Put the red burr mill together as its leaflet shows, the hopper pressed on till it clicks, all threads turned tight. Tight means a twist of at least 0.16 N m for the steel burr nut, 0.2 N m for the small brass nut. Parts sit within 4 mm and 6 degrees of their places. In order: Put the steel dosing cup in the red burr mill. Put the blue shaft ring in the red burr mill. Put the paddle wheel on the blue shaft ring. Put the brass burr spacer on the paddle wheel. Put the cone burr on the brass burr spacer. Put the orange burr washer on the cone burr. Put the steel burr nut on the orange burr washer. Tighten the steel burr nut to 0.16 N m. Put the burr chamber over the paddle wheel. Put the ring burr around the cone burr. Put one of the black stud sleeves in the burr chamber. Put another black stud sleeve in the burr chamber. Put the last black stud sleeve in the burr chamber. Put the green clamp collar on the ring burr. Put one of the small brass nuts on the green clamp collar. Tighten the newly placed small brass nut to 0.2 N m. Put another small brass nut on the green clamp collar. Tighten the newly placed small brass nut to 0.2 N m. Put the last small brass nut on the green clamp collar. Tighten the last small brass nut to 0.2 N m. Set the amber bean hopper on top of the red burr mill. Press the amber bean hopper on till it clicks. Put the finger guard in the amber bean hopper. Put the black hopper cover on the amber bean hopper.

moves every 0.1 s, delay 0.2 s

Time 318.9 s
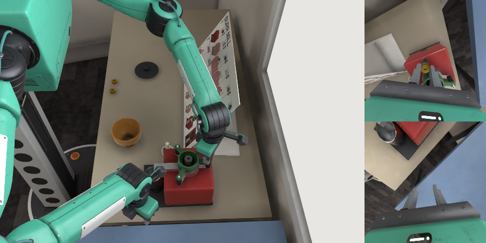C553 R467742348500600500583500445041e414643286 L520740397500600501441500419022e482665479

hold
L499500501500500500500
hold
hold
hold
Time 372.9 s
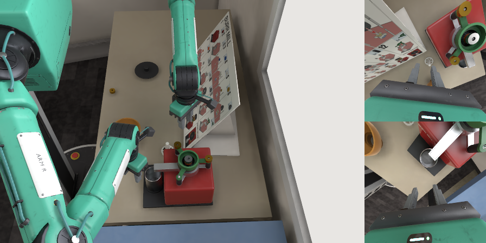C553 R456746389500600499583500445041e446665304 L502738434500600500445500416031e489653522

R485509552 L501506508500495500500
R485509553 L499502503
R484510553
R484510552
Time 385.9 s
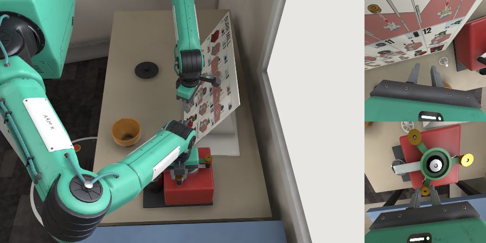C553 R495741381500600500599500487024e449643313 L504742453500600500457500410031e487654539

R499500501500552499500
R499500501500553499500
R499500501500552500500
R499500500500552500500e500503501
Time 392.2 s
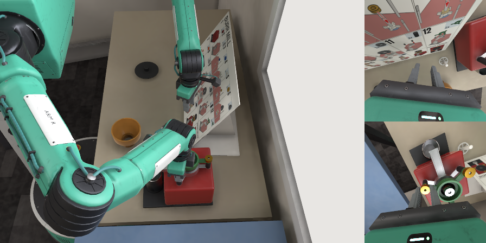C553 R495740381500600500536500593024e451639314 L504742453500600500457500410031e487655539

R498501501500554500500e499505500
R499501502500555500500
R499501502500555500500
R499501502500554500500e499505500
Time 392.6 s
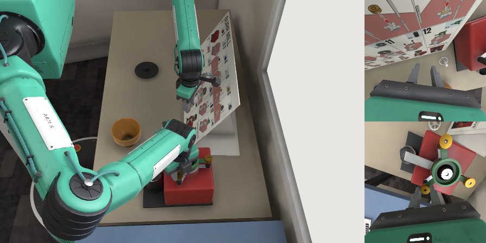C553 R495740381500600500593500536024e449641313 L504742453500600500457500410031e487654539

R499501501500555500500
R499501501500555499500e499503500
R499501501500555499500
R499501501500554500500
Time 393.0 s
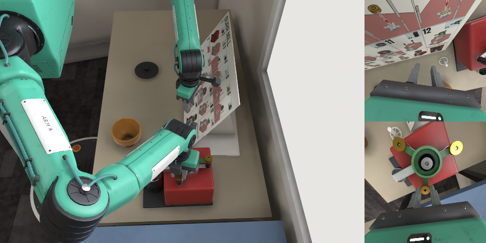C553 R495740381500600500590500456024e448643313 L504742453500600500457500410031e487654539

R499501501500555500500
R499501501500554499500e499503500
R499501501500553499500
R500501501500554500500
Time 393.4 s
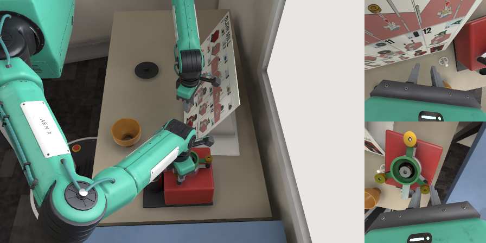C553 R495740381500600500529500404024e447646312 L504742453500600500457500410031e487654539

R500501501499555500500e500504500
R500501501499555500500
R500501501500555499500
R499501501499555499500e500502500
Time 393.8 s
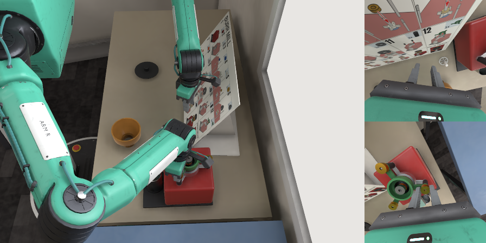C553 R495740382500600500450500414024e446648312 L504742453500600500457500410031e487654539

R499501500499554500500
R499501500500552500500
R499501500500543500500
R499501500500532500500
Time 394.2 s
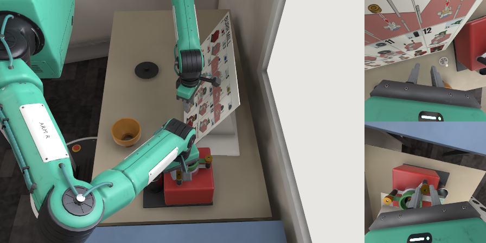C553 R495740382500600500403500477024e445650312 L504742453500600500457500410031e487654539

R499501500500517500500
hold
hold
R499501500500488500510
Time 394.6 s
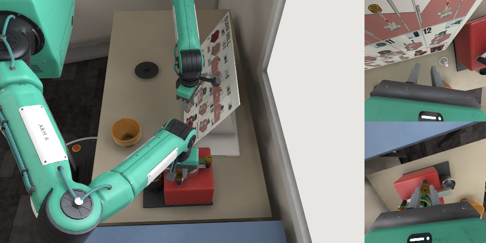C553 R495740382500600500400500507024e444651311 L504742453500600500457500410031e487654539

R499501500500475500509e503496501
R499500501500461500500
R499499502500451500500e505494502
R499500502500447500500
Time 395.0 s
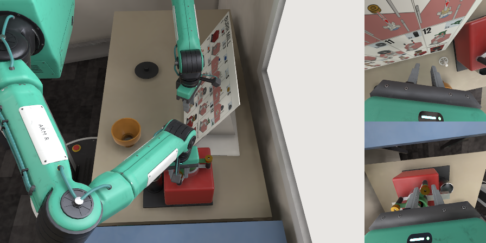C553 R495740381500600500404500472033e445650311 L504742453500600500457500410031e487654539

R499500501500446500500
R499500501500446500500e505493502
R499500501500446500500
R499500501500446500500
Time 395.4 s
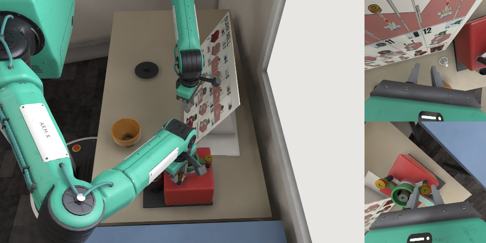C553 R495740381500600500454500411033e446648312 L504742453500600500457500410031e487654539

R499501501500445500500
R499500501500445500500e505492502
R499500500500446500500
R499500501500445500500
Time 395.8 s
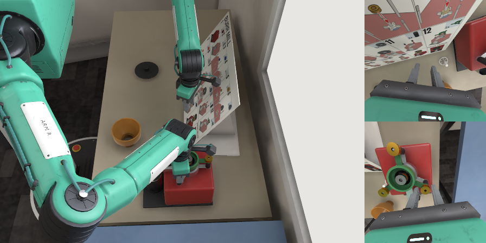C553 R495740382500600500534500406033e447646312 L504742453500600500457500410031e487654539

R499500501500446500500
R499500501500446500500e504494502
R499500501500446500500
R499500501500446500500
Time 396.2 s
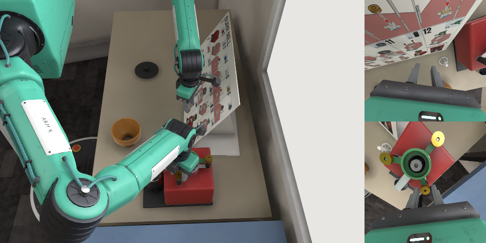C553 R495740381500600500592500461033e448644313 L504742453500600500457500410031e487654539

R498501501500445500500e505493503
R499500501500446500500
R499500501500446500500
R499500501500446501500
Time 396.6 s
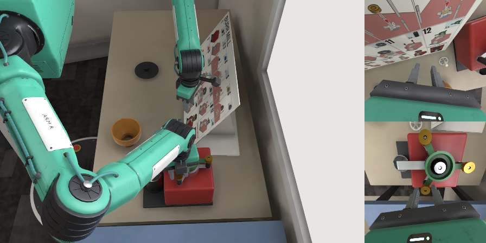C553 R495740381500600500591499541033e450641313 L504742453500600500457500410031e487654539

R499500501499446501500e507493504
R499500501499445500500
R499500501500445500500
R499501501500446500500e503493501
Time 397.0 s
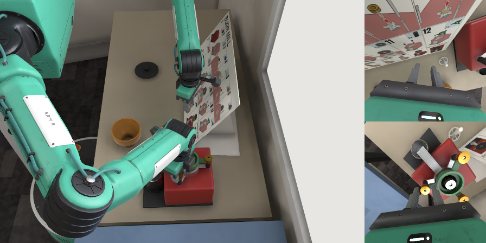C553 R495740382500600500532500595033e451639314 L504742453500600500457500410031e487654539

R499501500500448500500
R499500501500456500500
R499500501500471500475
R499500501500494500500
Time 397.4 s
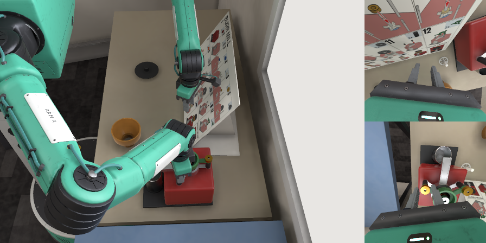C553 R495740381500600500459500591033e452637315 L504742453500600500457500410031e487654539

R499500501500518500500e502500502
R499500501499537500500
R499500501500549500500
R499500501500553500500e498505499
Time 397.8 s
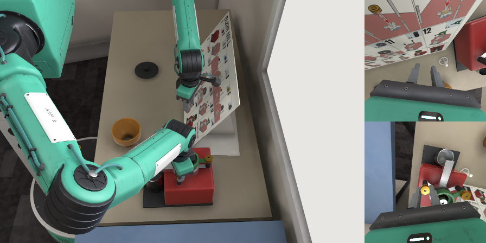C553 R495740381500600500477500597023e452637315 L504742453500600500457500410031e487654539

R499500501500554500500
R499500501500555499500e499504500
R499500501500555499500
R499500501500554500500
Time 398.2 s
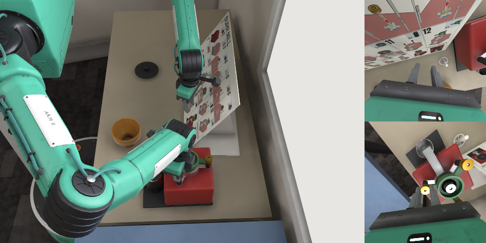C553 R495740381500600500556500583022e451640314 L504742453500600500457500410031e487654539

R499500501500555500500e498505499
R499500501500555499500
R499500501500554499500e499503500
R499500501500555499500
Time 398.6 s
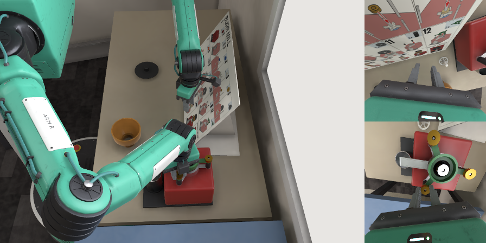C553 R495740381500600500599500517022e449642313 L504742453500600500457500410031e487654539

R499500501500554500500
R499500501500555500500e499504500
R499500501500554499500
R499500501499555499500
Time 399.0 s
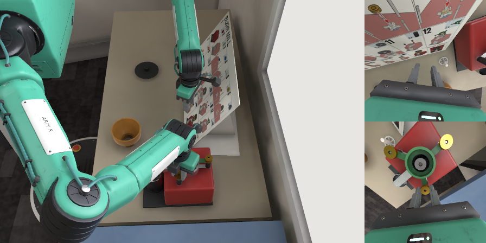C553 R495740381500600500579500439022e448644313 L504742453500600500457500410031e487654539

R499500501499554500500e499503499
R499500501500555500500
R499500501500554499500
R499500501500554499500e499503500
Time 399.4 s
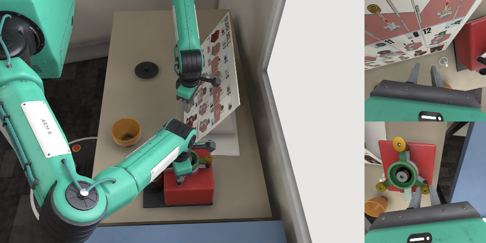C553 R495740381500600500508500400022e447646312 L504742453500600500457500410031e487654539

R499500501500554500500
R499500501500554500500
R499500501500555500500
R499500501500555500500e500501500
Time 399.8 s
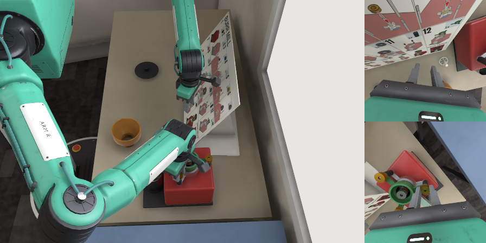C553 R495740381500600500433500426022e445649312 L504742453500600500457500410031e487654539

R499500501500553500500
R499500501500543500500
R499500501499532500500
R499500501499517500500
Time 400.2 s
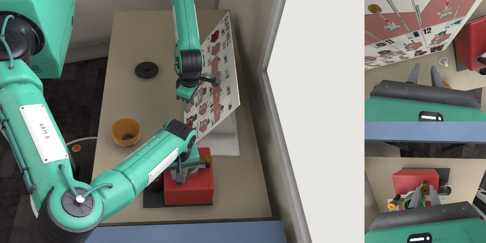C553 R495741381500600500400500491022e445650311 L504742453500600500457500410031e487654539

hold
hold
R499500501500489500511
R499500501500475500500
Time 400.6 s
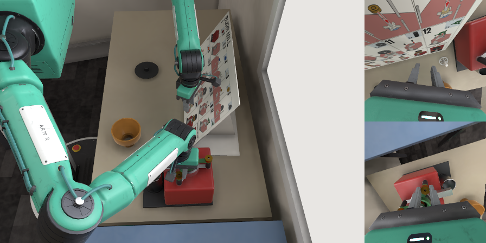C553 R495741381500600500400500506022e445651312 L504742453500600500457500410031e487654539

R499500501500462500500e503493500
R499500501500451500500
R499500501500447500500
R499500501500445500500
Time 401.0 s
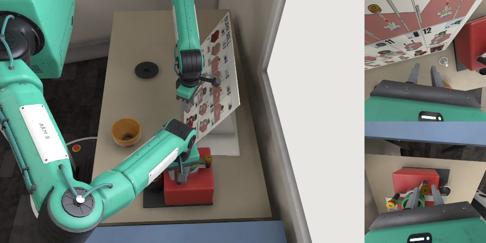C553 R495740381500600500411500454033e445649312 L504742453500600500457500410031e487654539

R499500501500446500500e505493502
R499500501500445500500
R499500501500446500500
R499501501500445500500
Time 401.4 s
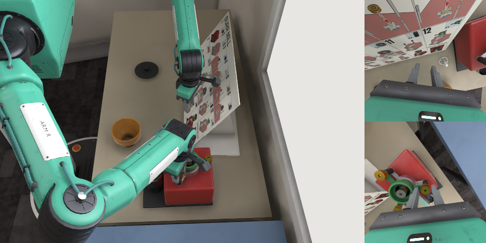C553 R495740382500600500473500404033e446647312 L504742453500600500457500410031e487654539

R499500501500446500500e504492501
R499500500500445500500
R499500501500445500500
R499500501500446500500
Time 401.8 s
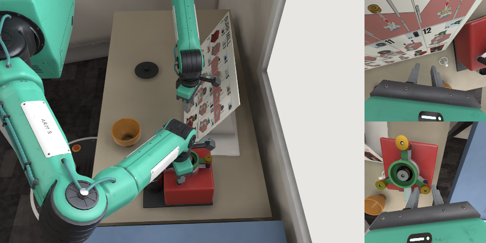C553 R495740381500600500553500415033e448645312 L504742453500600500457500410031e487654539

R499500501500445500500e504494502
R498500500500446500500
R499500501500446500500
R499501501500446500500e506492503
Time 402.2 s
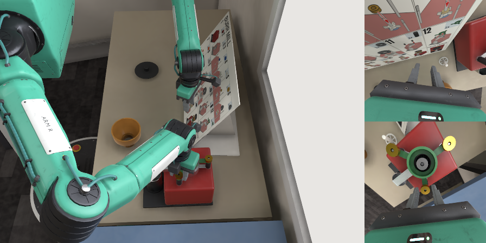C553 R495740381500600500598500480033e448643313 L504742453500600500457500410031e487654539

R499501501499445500500
R499499501499446500500
R499500501500446501500
R499500501500445501500e504494502
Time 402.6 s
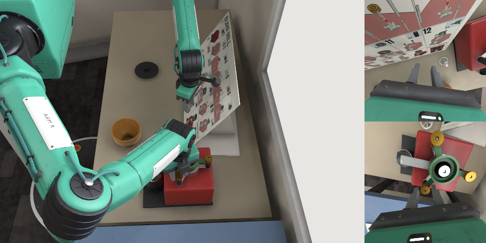C553 R495740381500600500581500558033e450641314 L504742453500600500457500410031e487654539

R499500501500445500500
R499500501500446500500e504492502
R499500501500447500500
R499500501500448500500
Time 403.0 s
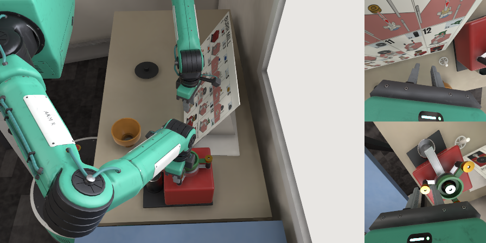C553 R495740381500600500512500599033e451638314 L504742453500600500457500410031e487654539

R498501501500457500500
R499501501499471500474e505495503
R499500501499495500500
R500499501500518500500
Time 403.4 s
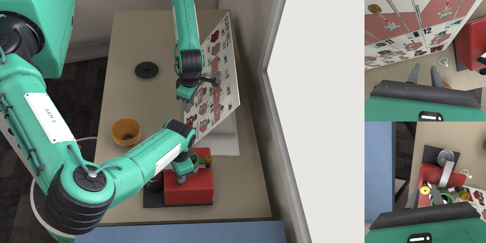C553 R495740381500600500451500587025e452637315 L504742453500600500457500410031e487654539

R499500501500537500500
R499500501500549499500e499504500
R500500501500554499500
R500500501500554500500
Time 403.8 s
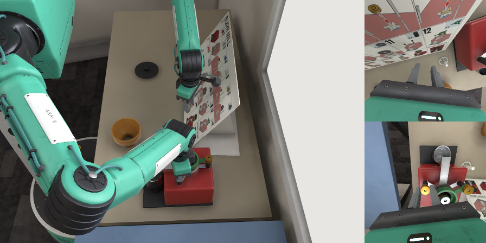C553 R495740381500600500497500600024e452638314 L504742453500600500457500410031e487654539

R500500501500555500500e498505499
R500500501500555499500
R500500501500554499500e498504499
R499499500500555499500
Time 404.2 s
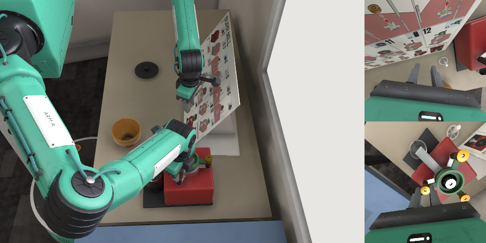C553 R495740382500600500571500571024e450641314 L504742453500600500457500410031e487654539

R499499500500554499500e498502499
R499499500500555499500
R499499500499555499500
R499499500499554499500
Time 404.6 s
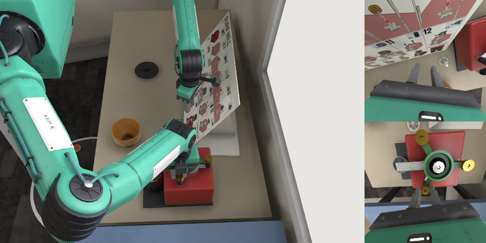C553 R495740382500600501600500495024e449642313 L504742453500600500457500410031e487654539

R499499500500554499500e499502500
R499499500500555499500
R499500500499555500500
R499500500499555500500
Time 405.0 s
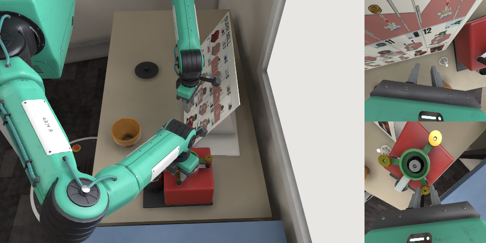C553 R495741382500600501565500424024e448644312 L504742453500600500457500410031e487654539

R499499500500554499500e499502500
R499499501500554499500
R499499501499554500500
R499499501500554500500
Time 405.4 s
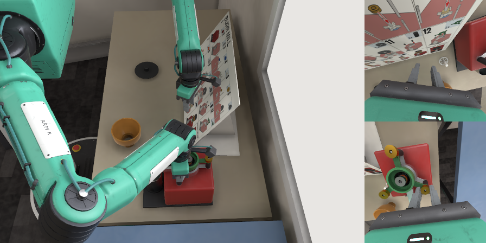C553 R495741381500600500488500401024e446647312 L504742453500600500457500410031e487654539

R499500501500554500500e499503500
R499500501500554500500
R499500501500555500500
R499499501499552500500e500503500
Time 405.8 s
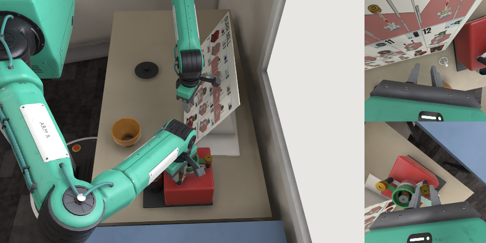C553 R495741381500600500419500441024e445649312 L504742453500600500457500410031e487654539

R499499501499543500500
R499500501500531499500
R499499501500517499500
R499499501500506500500
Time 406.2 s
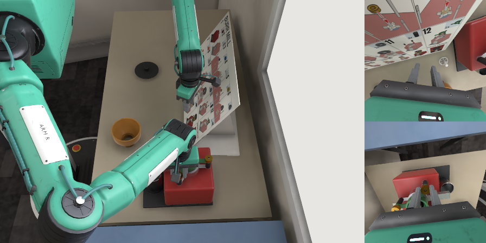C553 R495741381500600500400500501024e444651311 L504742453500600500457500410031e487654539

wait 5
R499498501
hold
hold
R499498501500489500510
R499498501500476500500
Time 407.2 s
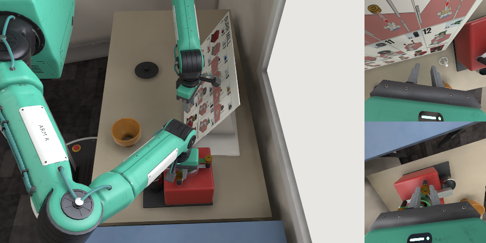C553 R495741381500600500400500507024e444651311 L504742453500600500457500410031e487654539

R499500501500462500500e504493501
R499501501500452500500
R499500501499448500500
R498501501499447500500
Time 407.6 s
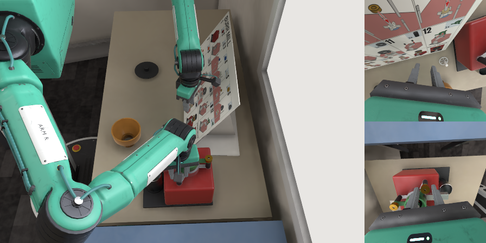C553 R495740381500600500406500465034e445649312 L504742453500600500457500410031e487654539

R499500501500447500500e504495502
R499500501500447501500
R499500501500447501500
R499501501500447500500e504492501
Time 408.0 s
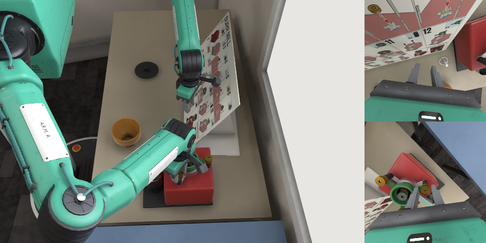C553 R495740381500600500460500409034e446647312 L504742453500600500457500410031e487654539

R499501500500447500500
R499499501500448500500
R498500501500447500500
R499500501500447500500e504494502
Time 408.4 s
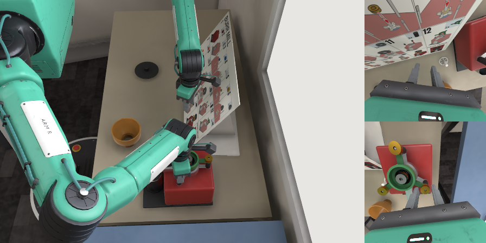C553 R495740381500600500538500407034e447645312 L504742453500600500457500410031e487654539

R499500501500447500500
R499500501500448500500
R499500501500448500500e504494502
R499500501500448500500
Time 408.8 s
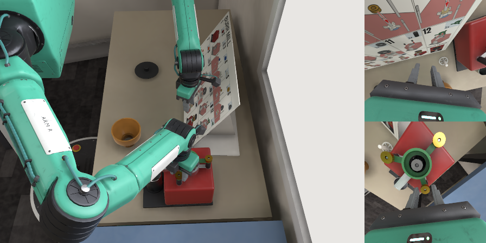C553 R495740382500600500593500463034e448643313 L504742453500600500457500410031e487654539

R499500501499448500500
R499500501499447501500
R499500501500447501500e505494503
R499500501500447500500
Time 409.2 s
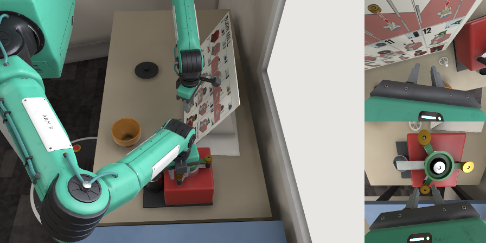C553 R495740381501600500592500540034e449641313 L504742453500600500457500410031e487654539

R499500501500447500500e505493503
R499501501500447500500
R499500500500448500500
R498500500500449500500e504494503
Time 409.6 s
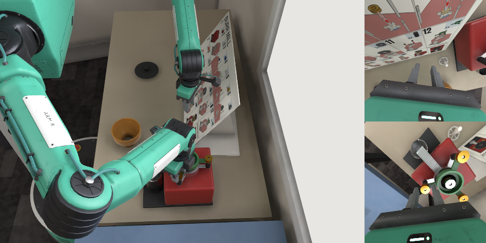C553 R495740382500600500535500594034e451639314 L504742453500600500457500410031e487654539

R499500501499458500500
R499500502499472500474
R499500501500495500500
R499500501500519500500
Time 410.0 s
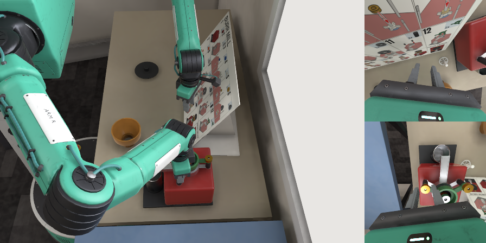C553 R495740381500600500468500595034e452637315 L504742453500600500457500410031e487654539

R499500501500538500500e500502500
R499500501500550500500
R499500501500554500500
R499500501500554499500e498504499
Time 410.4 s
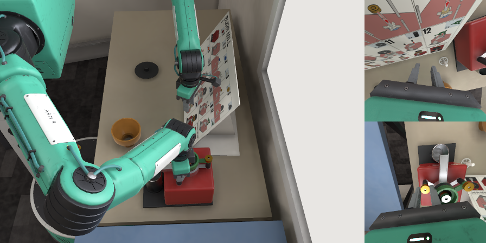C553 R495740381500600500503500600024e451638314 L504742453500600500457500410031e487654539

R499500501500555499500
R499500501500555500500
R499500501500556500500e498505499
R499500501500555499500
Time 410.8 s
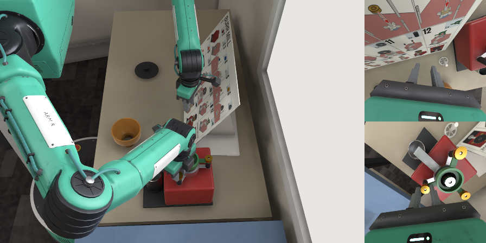C553 R495740381500600500575500566024e450641313 L504742453500600500457500410031e487654539

R499500501500555499500e499503500
R499500501500555499500
R499500501500555499500
R499500501500556499500e498504499
